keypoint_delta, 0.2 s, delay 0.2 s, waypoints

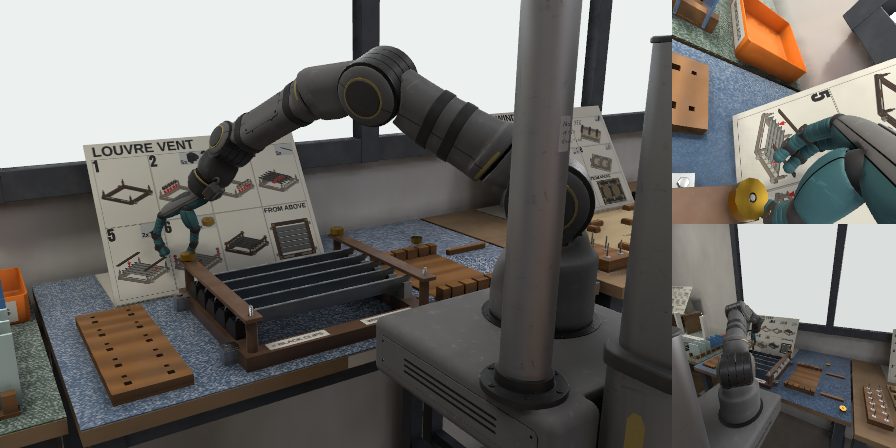R -279 332 1055, 0 100 0, -98 0 22, 33, tips 8 22 103, 20 67 105, 6 68 105. Base. Camera 421, 0 26 96, 100 1 0

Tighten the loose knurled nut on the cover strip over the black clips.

R513484484519500496485500504t506483501i500499500m500500500 B500500500
